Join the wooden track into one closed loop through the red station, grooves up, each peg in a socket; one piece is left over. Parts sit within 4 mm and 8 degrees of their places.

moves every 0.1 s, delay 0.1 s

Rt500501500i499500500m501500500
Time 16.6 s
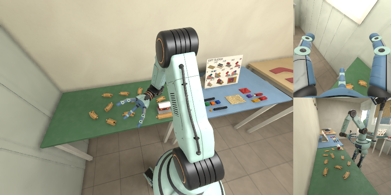C549 R479616322434507425425502567142t500418647i571541647m429541647e526533330

Rt500504501i494497502m506497502
R501501501501500499500t500518505i477487506m523487506
R504504503503500496500t500506502i492495503m508495503
R507508505506500492500t500517503i478487503m522487503
R511512510509501489500t500497499i502501499m498501499
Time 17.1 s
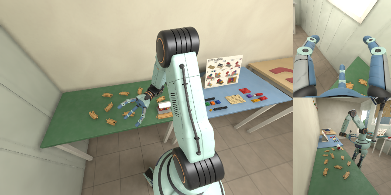C549 R480617322434512426425503567119t500429650i557533651m443533651e527532329

R515515515512502485500t500509500i488493500m512493500
R520517519514502482500t500487496i517510495m483510495
R523517524516503481500i516509495m484509495
R525515528517505481500
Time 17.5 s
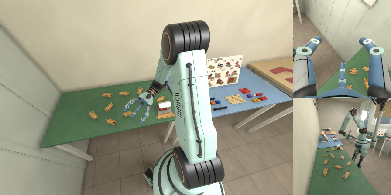C549 R488625330438540432429508570117t500429649i556532650m444532650e531526324

R526512530517506481500
R529509533518507482500
R531506536518508482500
R532502539519508482500
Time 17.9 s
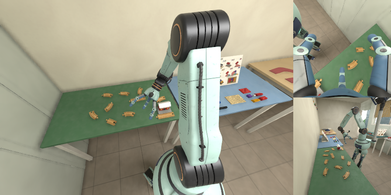C549 R501631344448571452438508578140t500422647i567539647m433539647e534520316

R534498541520509483500
R535493541520510484500
R536488542520510485500
R537483543521511486500
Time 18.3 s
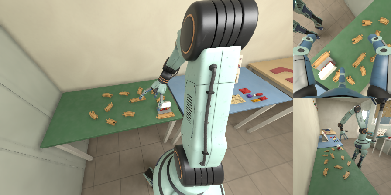C549 R517630363464592482451498587140t500422647i567539647m433539647e537515307

R537478542521511487500
R538472541522511487500
R538467540522511488500
R536462538522511490500
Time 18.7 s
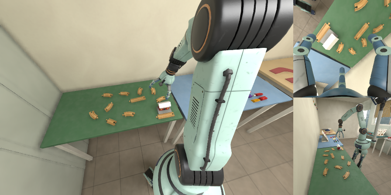C549 R535620382483597517464478591140t500422647i567539647m433539646e538511298

R535457535523510490500
R530455529521508491500
R521457521518506494500
R513463514514504496500
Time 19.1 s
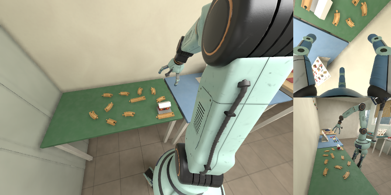C549 R549601397499588547471455584140t500422647i567539647m433539646e538508288

R506472507509502497500
R502482504505501499500
R500492502503500500500
hold
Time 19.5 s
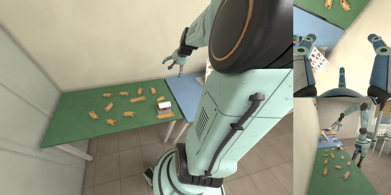C549 R552590401503582558472445579140t500422647i567539647m433539646e538507284

hold
hold
R500499500 B501502498
B505506492
B511512483
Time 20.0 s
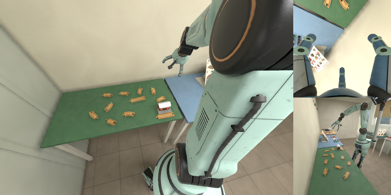C549 R552589401503581558472445579140t500422647i567539647m433539646e536507284

B516518475
B520523467
B524526461
B528529457
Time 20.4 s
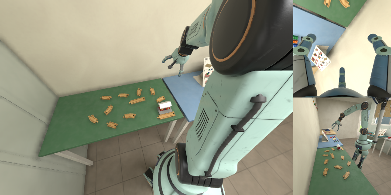C549 R552589401503581558472445579140t500422647i567539647m433539646e536507284

B530532454
B531534451
B531534450
B530532452
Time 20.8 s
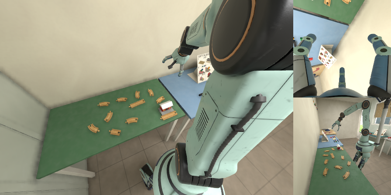C549 R552589401503581558472445579140t500422647i567539647m433539646e536507284

B529531455
R501501501 B527529458
B523525464
B519521469
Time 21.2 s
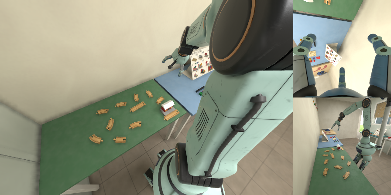C549 R552589401503581558472445579140t500422647i567539647m433539646e537507284

B514516477
B509510485
B504504493
hold
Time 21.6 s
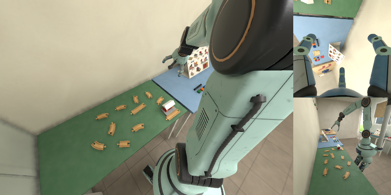C549 R552589401504581558472445579140t500422647i567539647m433539646e538507284

hold
hold
hold
R499500500
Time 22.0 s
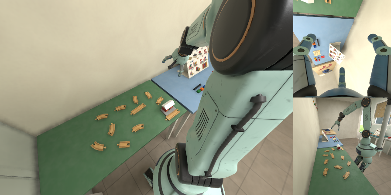C549 R552589401503581558472445579140t500422647i567539647m433539646e538507284

hold
hold
R500500499497499500500
R500501496492499499500
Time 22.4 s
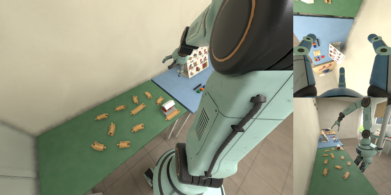C549 R552589400503582557472446579140t500422647i567539647m433539646e538507284

R501503491484497497500
R502503485478494495500
R502504477474491495500
R502505470473489495500
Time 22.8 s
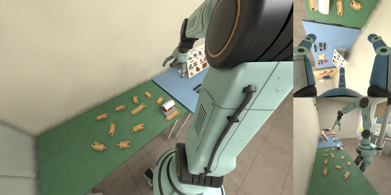C549 R553591393504595530462474589140t500422647i567539647m433539646e539508290

R502504468473488496500
R503504469474488497500
R503506474481490498500
R501508480488492499500
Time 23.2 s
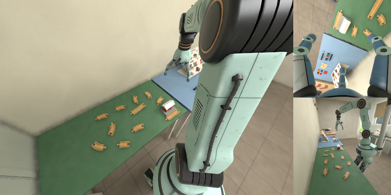C549 R553593379506600497446506584140t500422647i567539647m433539646e539510296

R501506486493494500500
R501504493
hold
hold
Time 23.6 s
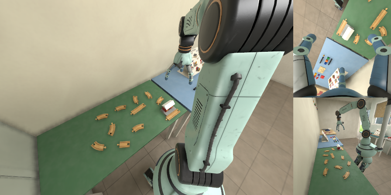C549 R554595375506599491442511581140t500422647i567539647m433539646e539510296

hold
R500501500
R500505499e500505499
R500510499e499511499
R501514499500499500500e499517499
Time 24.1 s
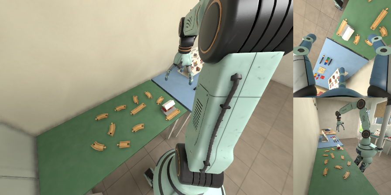C549 R554596374506599491442511581140t500422647i567539647m433539646e539510296

R501516499e499521499
R500520500500500500500e499523499
R499523501e499523500
R499524501e499522500
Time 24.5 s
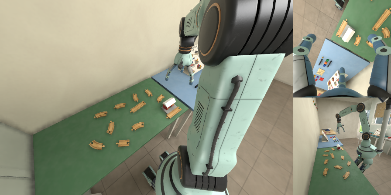C549 R554596374506599491442511580140t500422647i567539647m433539646e539511296

R500523500e499522500
R500520500e499521499
R500519500e499520500
R499518501e499520500
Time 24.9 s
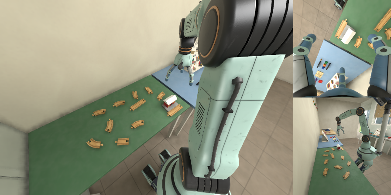C549 R554596374506599491442511580140t500422647i567539647m433539646e539511296

R500519501e499520500
R500521500e499520500
R500522500e499520500
R499520500e498520500
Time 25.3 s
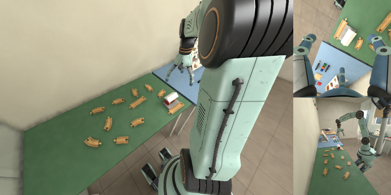C549 R555597373506599491442511580140t500422647i567539647m433539646e539512295

R499521500e498520500
R500520500e498520500
R500522501e498521501
R500522501e497521501
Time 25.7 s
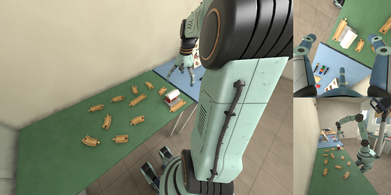C549 R556597372506599491442511580140t500422647i567539647m433539646e539512294

R500520500e497521500
R499520500e496521500
R499520500e496521501
R500520501e496521501
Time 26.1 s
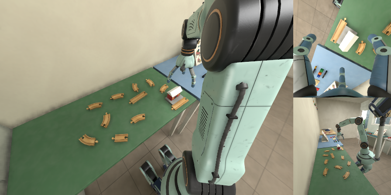C549 R557596370506599491442511580140t500422647i567539647m433539646e539511292

R500520501e496521501
R500520500e495521500
R500519500e495521500
R500518500e495521500
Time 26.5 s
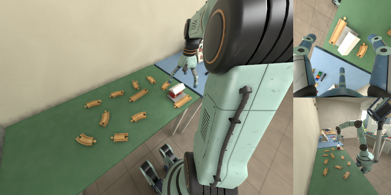C549 R559595368506599491442511580140t500422647i567539647m433539646e539511290

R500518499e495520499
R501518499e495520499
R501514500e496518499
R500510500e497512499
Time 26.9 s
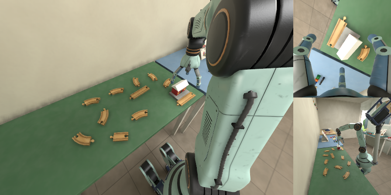C549 R561593365506599491442511581140t500422647i567539647m433539646e539510288

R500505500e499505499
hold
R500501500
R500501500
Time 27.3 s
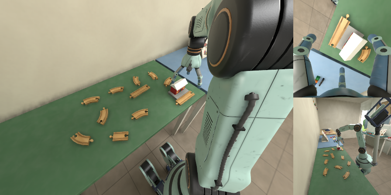C549 R561593365506599491442511580140t500422647i567539647m433539646e539510287

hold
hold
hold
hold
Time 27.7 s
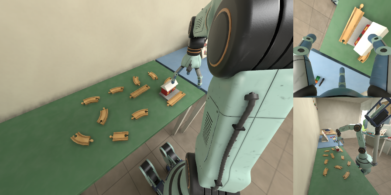C549 R561593365506599491442511580140t500422647i567539647m433539646e539510287

hold
hold
R493499499501499500500
R485499498501498500500
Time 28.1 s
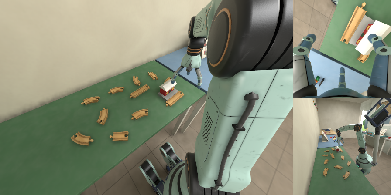C549 R560593364506599492441510580140t500422647i567539647m433539646e538510286

R476499497500496500500
R470500497500496500500
R469502497500496501500
R473504497500496501500
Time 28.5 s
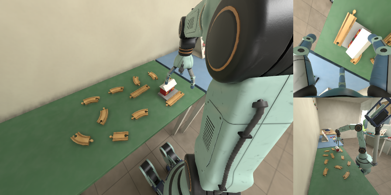C549 R548593363507599492437510577140t500422647i567539647m433539646e537509284

R483509499
R492513500500499500500
R497517500
R499520500t500506500i495497500m505497500
